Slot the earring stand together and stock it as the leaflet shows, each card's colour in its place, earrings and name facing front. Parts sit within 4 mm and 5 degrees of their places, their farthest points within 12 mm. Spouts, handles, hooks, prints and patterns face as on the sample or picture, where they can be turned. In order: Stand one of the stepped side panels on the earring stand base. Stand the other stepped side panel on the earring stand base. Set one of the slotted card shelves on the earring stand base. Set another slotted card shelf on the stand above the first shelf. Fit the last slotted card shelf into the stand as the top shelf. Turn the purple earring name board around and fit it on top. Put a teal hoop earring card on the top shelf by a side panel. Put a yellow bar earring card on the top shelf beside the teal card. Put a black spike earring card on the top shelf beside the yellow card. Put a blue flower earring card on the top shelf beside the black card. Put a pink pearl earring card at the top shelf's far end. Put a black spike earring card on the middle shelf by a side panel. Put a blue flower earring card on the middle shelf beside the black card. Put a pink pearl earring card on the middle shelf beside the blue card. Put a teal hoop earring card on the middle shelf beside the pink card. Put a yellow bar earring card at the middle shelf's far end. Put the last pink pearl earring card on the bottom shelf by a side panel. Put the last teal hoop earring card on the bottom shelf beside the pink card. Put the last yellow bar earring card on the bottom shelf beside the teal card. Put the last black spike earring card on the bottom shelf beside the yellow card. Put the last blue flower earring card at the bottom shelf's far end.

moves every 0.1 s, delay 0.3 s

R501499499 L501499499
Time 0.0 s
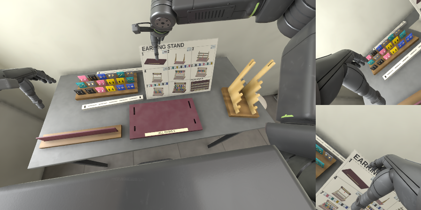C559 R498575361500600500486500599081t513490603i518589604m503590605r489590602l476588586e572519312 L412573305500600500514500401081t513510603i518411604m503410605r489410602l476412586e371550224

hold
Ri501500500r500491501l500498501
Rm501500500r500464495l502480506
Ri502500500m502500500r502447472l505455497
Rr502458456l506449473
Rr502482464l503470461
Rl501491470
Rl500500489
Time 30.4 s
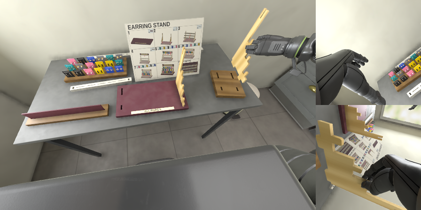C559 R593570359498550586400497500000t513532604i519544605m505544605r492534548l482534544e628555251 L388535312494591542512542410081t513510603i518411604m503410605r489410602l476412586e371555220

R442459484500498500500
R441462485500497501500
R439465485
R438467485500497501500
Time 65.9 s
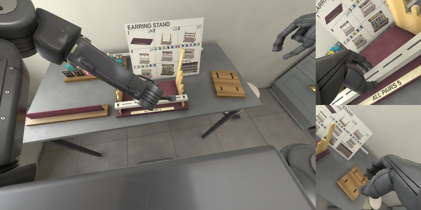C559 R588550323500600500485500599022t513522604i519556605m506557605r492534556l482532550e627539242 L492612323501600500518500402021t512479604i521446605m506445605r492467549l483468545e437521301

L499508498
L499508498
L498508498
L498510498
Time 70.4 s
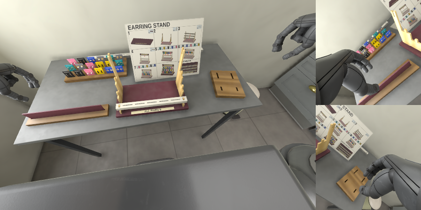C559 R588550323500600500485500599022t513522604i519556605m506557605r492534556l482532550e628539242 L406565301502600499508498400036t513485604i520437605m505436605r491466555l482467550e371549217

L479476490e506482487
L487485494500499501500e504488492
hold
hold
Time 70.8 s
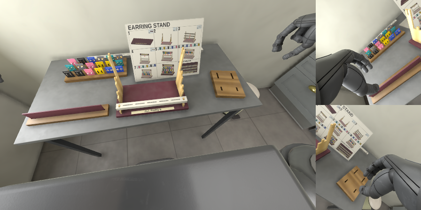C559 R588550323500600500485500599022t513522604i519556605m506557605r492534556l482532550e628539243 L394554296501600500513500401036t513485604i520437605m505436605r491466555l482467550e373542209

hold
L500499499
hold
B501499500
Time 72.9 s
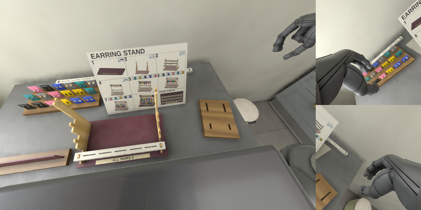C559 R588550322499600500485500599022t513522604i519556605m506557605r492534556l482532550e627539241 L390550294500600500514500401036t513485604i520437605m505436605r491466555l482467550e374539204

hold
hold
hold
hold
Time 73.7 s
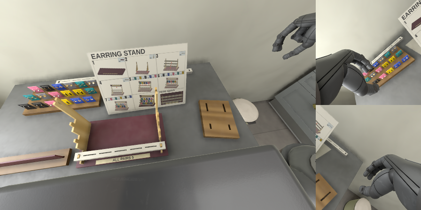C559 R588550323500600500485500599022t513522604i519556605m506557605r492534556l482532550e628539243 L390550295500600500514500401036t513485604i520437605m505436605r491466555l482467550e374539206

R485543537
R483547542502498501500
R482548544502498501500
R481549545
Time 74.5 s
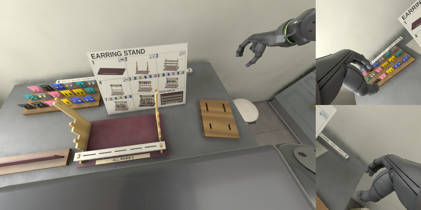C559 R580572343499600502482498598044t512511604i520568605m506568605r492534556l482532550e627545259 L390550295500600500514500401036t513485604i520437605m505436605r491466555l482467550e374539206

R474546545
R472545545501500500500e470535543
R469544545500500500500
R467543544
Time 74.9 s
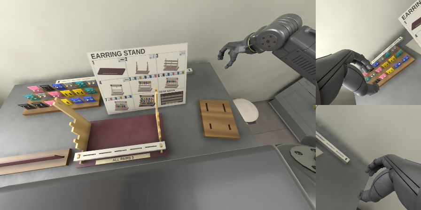C559 R573588359498600503482497598044t512511604i520568605m506568605r492534556l482532550e622558274 L390550295500600500514500401036t513485604i520437605m505436605r491466555l482467550e374539206

R464541541500500499500
R463538538499501499500
R464533531499501498500
R467528524
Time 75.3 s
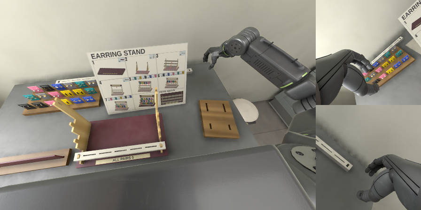C559 R564603374497600502482497598044t512511604i520568605m506568605r492534556l482532550e611569288 L390550295500600500514500401036t513485604i520437605m505436605r491466555l482467550e374539206

R475523516500500498500
R483518509
R491511504
hold
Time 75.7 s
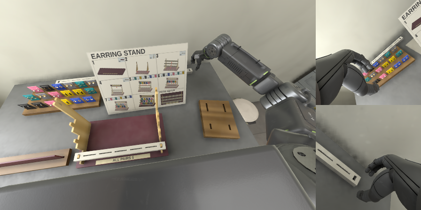C559 R552615384499600500482500598044t512511604i520568605m506568605r492534556l482532550e598576298 L390550294500600500514500401036t513485604i520437605m505436605r491466555l482467550e375539206

hold
hold
hold
hold
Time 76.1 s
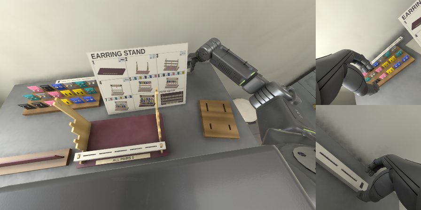C559 R548619387500600500482500598044t512511604i520568605m506568605r492534556l482532550e594579301 L390550294500600500514500401036t513485604i520437605m505436605r491466555l482467550e375539206

hold
R502499500
hold
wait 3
R501506498500501500500t500502500i500499500m500499500
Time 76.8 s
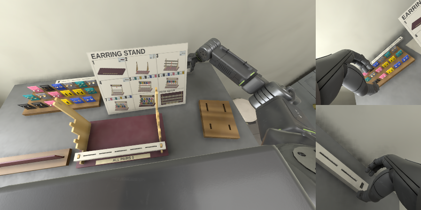C559 R548620387500600500482500598044t512511604i520568605m506568605r492534556l482532550e594579301 L390550294500600500514500401036t513485604i520437605m505436605r491466555l482467550e375539206

R501512497t501510499i500496500m500496499r500500499l500500499
R500516497t500502500i500498500m500498500r499500500
R500516498t500506500i500497500m500497500
R501511499t500497500i500499500m500500501
R501506499l500500501
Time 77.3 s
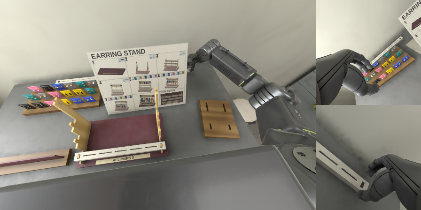C559 R548621387500600500483500599040t513514604i520567605m506566605r492534555l482532550e594579301 L390550294500600500514500401036t513485604i520437605m505436605r491466555l482467550e375539206

Rt500497500r501500500
hold
hold
hold
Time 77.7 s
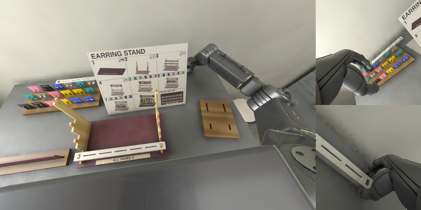C559 R548625387500600500483500599036t513516604i519564605m506565606r491534555l482532550e593581300 L390550294500600500514500401036t513485604i520437605m505436605r491466555l482467550e375539206

Rt500505500i500496500m500494499
hold
Ri500495500m500494499
Rt500503500i500496500m500495500
Rt500503500i500496500m500496500
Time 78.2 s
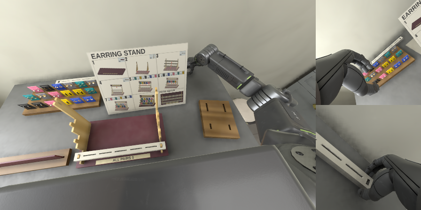C559 R548626387500600500483500599033t513517604i519562605m506562605r492534555l482532550e593581300 L390550294500600500514500401036t513485604i520437605m505436605r491466555l482467550e375539206

Rt500503500i500496500m499500500
Rt500499500i500496500m500501500
Rt500502500i500499500m500498500
Rt500508499i500497499m500495499r500500499l501501499
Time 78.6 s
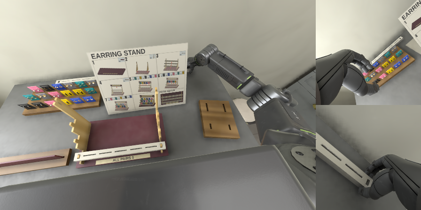C559 R548626387500600500483500599025t513519604i520557605m505557605r492534555l482532550e593581300 L390550294500600500514500401036t513485604i520437605m505436605r491466555l482467550e375539206

Rt501514497i500495498m500493498r500500497l501500498
Rt501514496l501500498
Rt501514496i499493498m499493497r500500497l501500498
Rl500500498
Rr500500498l500500498
R505499500m500493498r500500498l500500498
R513499502
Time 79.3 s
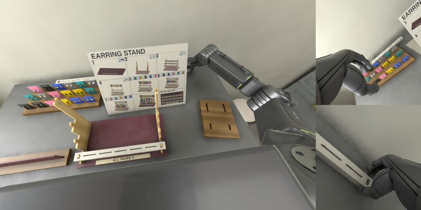C559 R548626387500600500483500599023t513521604i520556605m505556605r492534552l483533547e593581300 L390550294500600500514500401036t513485604i520437605m505436605r491466555l482467550e375539206

R525499504r500500498l500500498
R535499505
R541499506
R546499507r499501499l500501499
R547499508e510490497
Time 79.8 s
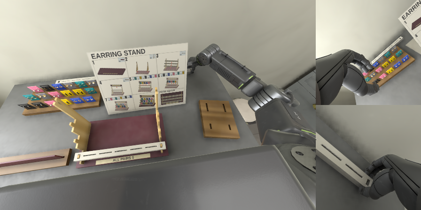C559 R552626387500600500483500599023t513521604i520556605m505556605r492534550l482533545e594581299 L390550294500600500514500401036t513485604i520437605m505436605r491466555l482467550e375539206

R548499508
R546499507
R544499507500500499500r500501499l500501499
R538499506
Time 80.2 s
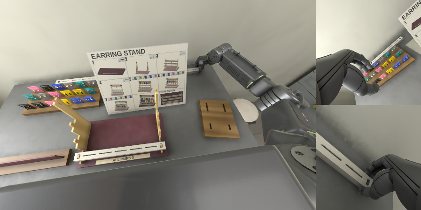C559 R564626390500600500483500599023t513521604i520556605m505556605r492534548l482534544e598579297 L390550294500600500514500401036t513485604i520437605m505436605r491466555l482467550e375539206

R530499504
R520499502
R511499501
hold
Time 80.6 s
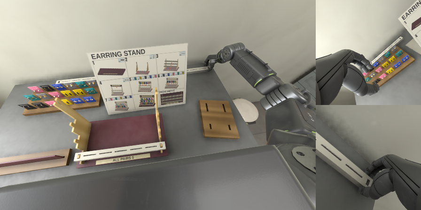C559 R579626392500600500483500598023t513521604i520556605m505556605r491535548l482534543e600576297 L390551294500600500514500401036t513485604i520437605m505436605r491466555l482467550e375539206

hold
hold
Rt501510498i499495499m500494498r500501500
Rt500503500i500498500m500498500
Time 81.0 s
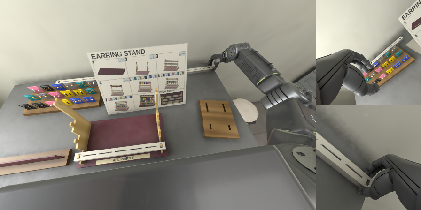C559 R585626393500600500483500598023t513521604i520556605m505556605r492535547l482535543e600576297 L390551294500600500514500401036t513485604i520437605m505436605r491466555l482467550e375539206

Rt500499500i500501500m500501500r500499500
Rt500499500r500499500
Rt500499500i500502500m500502500
Rt500498500i500503500m500503500
Rt500495500i500506500m500507500r500500501l500500501
Rt500492500i500509500m500510500r500498502l501498502
Ri500508500r500499505l500498504
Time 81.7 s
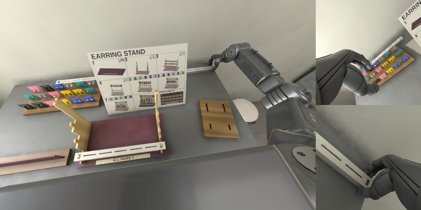C559 R585626393501600500483500599027t513518605i520557605m505557605r492535547l482535543e600576297 L390551294500600500514500401036t513485604i520437605m505436605r491466555l482467550e375539206

Rl500499503
Rr500500503
Rr500500502l501500501
Rr500500502l501500501
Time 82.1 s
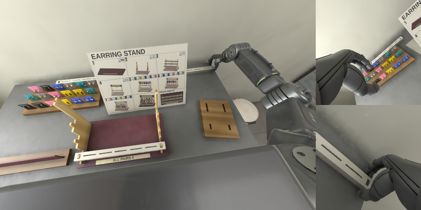C559 R585626393501600500483500599041t513513605i520565605m506566606r492534549l482534544e600576297 L390551294500600500514500401036t513485604i520437605m505436605r491466555l482467550e375539206

Rl500500501
R500498499r500500502l500500501
R498489499l500500501
R492480498l500500501
R476480495l500500501
R459486491l500500501
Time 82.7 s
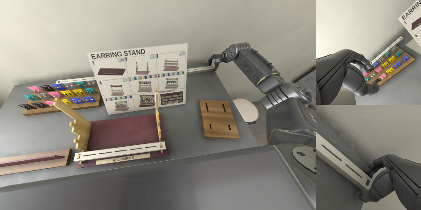C559 R585626393501600500483500599046t513510605i520568605m506569606r492534554l482533548e600576297 L390551294500600500514500401036t513485604i520437605m505436605r491466555l482467550e375539206

R446493489
R440497488
R439498488
R440499488e485506510
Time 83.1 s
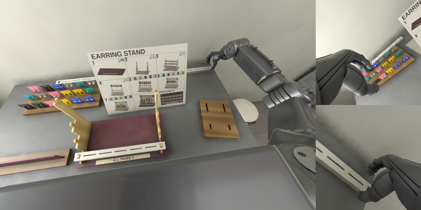C559 R579621392501600500483500599046t513510605i520568605m506569606r492534555l482533549e601575297 L390551294500600500514500401036t513485604i520437605m505436605r491466555l482467550e375539206

R450499490
R461499492
R477499495
hold
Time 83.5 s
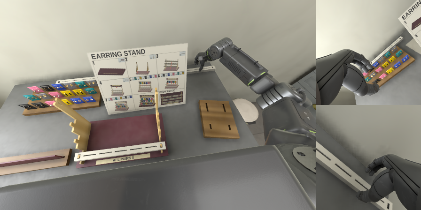C559 R559620389501600500483500599046t513510605i520568605m506569606r492534555l482533550e597577299 L390551294500600500514500401036t513485604i520437605m505436605r491466555l482467550e375539206

hold
hold
hold
R500506499500500501500
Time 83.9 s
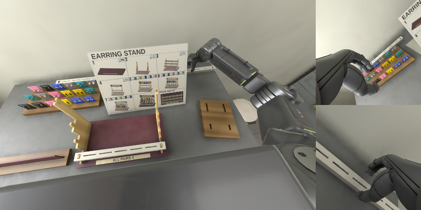C559 R549620387501600500483500599046t513510605i520568605m506569606r492534555l482533550e595578301 L390551294500600500514500401036t513485604i520437605m505436605r491466555l482467550e375539206

R500512499
R500516498
R501516498
R501512498
hold
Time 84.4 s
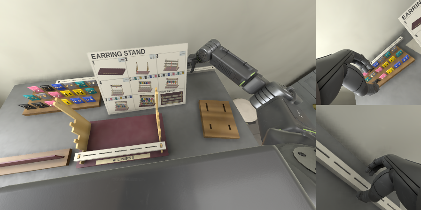C559 R549621387500600500483500599046t513510605i520568605m506569606r492534555l482533550e594579301 L390550294500600500514500401036t513485604i520437605m505436605r491466555l482467550e375539206

hold
hold
hold
Rt500503500i500497500m500497500
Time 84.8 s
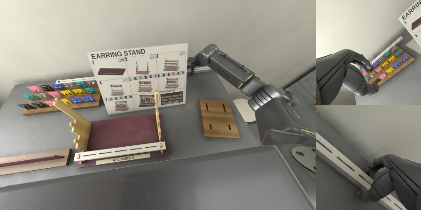C559 R549626387500600500483500599046t513510605i520568605m506569606r492534555l482533550e594581300 L390550294500600500514500401036t513485604i520437605m505436605r491466555l482467550e375539206

Rt500505500i500495500m500495500
Rt500505500i500495500m500494500
Rt500505500i500495500m500494500
Rt500504500i500495500m500494500
Rt500504500i500496500m500494500
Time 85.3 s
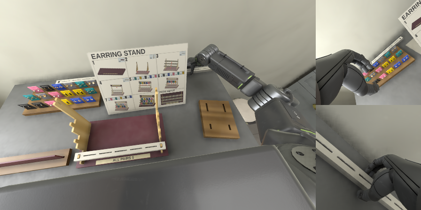C559 R549626387500600500483500599039t513513605i520565605m505565606r492534555l482533550e594581300 L390550294500600500514500401036t513485604i520437605m505436605r491466555l482467550e375539206

Rt500504500i500496500m500494500
Rt500505500i500496500m500499500
Rt500505500i500496500
Rt500500499i500495500
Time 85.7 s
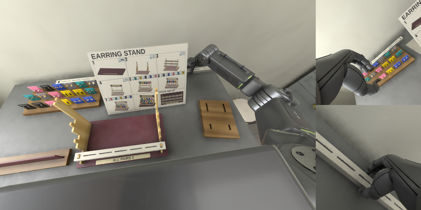C559 R549626387500600500483500599028t513518605i520559605m505558606r492534555l482533550e594581300 L390550294500600500514500401036t513485604i520437605m505436605r491466555l482467550e375539206

Rt500508498i500497499m500494498
Rt502520494i499492497m499489496r500500498l501500499
Rt503531488i498487495m499485493l501500498
Rt503533487i498485495m499484493r500500497
Rt503531487l501500498
